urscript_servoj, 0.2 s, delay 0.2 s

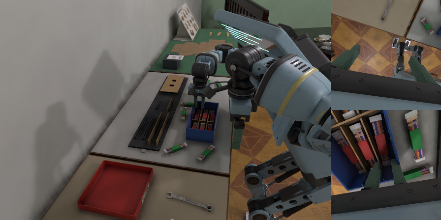R joints 116 46 -82 121 -93 95 -7, 441 -187 55, -1 -1 -100, 99 -16 -1, 25. L joints 44 121 26 120 136 -102 39, 314 357 330, 0 0 -100, 0 -100 0, 110. Torso joints 313. Base. Camera 392 938 781, 17 -82 -55, -98 -18 -4
servoj([2.0281, 0.8061, -1.4371, 2.1071, -1.6153, 1.6631, -0.1155]) # right
rq_move(197) # right
servoj([0.7651, 2.1191, 0.4515, 2.0887, 2.3814, -1.7804, 0.6880]) # left
rq_move(0) # left
set_torso([0.313])
set_base([0.000, 0.000, 0.0000])

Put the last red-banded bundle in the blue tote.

servoj([2.0405, 0.8053, -1.4260, 2.1058, -1.5996, 1.6752, -0.1155]) # right
set_base([0.000, 0.000, 0.0001])
